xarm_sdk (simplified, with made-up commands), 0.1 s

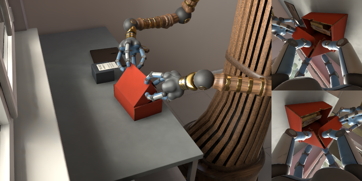R 610 -99 946, 27 82 -50, 39 38 84, 59, tips 0 -38 179, 38 0 179, -1 40 179, -39 0 179. L 580 125 947, 46 -73 -50, -48 27 -83, 58, tips 0 39 179, 39 0 179, 0 -39 179, -39 0 179. Base. Camera 1021 1136 1675, -28 -78 -56, -94 33 0
right.set_servo_cartesian([610.1, -98.6, 946.1, 120.7, -12.8, 154.4])
right.set_gripper_position(255)
right.move_thumb(0.0, -38.3, 178.7)
right.move_index(37.7, -0.2, 178.7)
right.move_middle(-0.7, 40.0, 179.2)
right.move_ring(-39.2, -0.1, 179.0)
left.set_servo_cartesian([579.6, 125.3, 947.0, -121.2, -12.9, -140.1])
left.set_gripper_position(251)
left.move_thumb(0.0, 38.5, 179.0)
left.move_index(38.9, -0.4, 178.7)
left.move_middle(0.1, -38.9, 178.9)
left.move_ring(-39.1, 0.4, 179.0)
base.move(0.0, 0.0, 0.0)

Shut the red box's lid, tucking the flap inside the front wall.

right.set_servo_cartesian([602.5, -101.0, 942.2, 126.9, -8.1, 149.7])
right.set_gripper_position(247)
right.move_thumb(0.0, -39.1, 178.5)
right.move_index(36.1, -0.7, 178.7)
right.move_middle(0.3, 37.0, 179.1)
right.move_ring(-39.1, -0.1, 179.0)
left.set_servo_cartesian([571.5, 126.1, 944.1, -126.8, -8.7, -135.5])
left.set_gripper_position(247)
left.move_thumb(0.0, 38.4, 179.0)
left.move_index(38.5, -0.3, 178.6)
left.move_middle(-0.2, -38.1, 179.5)
base.move(-0.1, 0.1, 0.0)
